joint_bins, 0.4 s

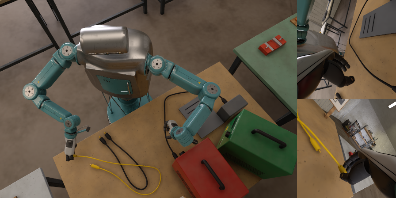R joints 73 40 -85 110 15 -75 71, 573 -165 64, 26 -14 -95, 96 10 25, 12, tips 15 33 123, 22 61 125, 4 60 125. L joints 76 75 -60 105 120 -107 -137, 374 353 174, 22 -28 -93, 95 27 14, 28, tips 15 -26 124, 21 -69 126, 4 -69 125. Torso joints 267. Base. Camera 706 326 1334, -40 -9 -91, -19 98 -1

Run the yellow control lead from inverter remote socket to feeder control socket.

128 127 128 127 128 127 128 0 128 129 128 128 128 128 128 128 128 128 128 128 128 128 128 128 75 128 128 128 128 128 128 128 128 128 128 128 128 128
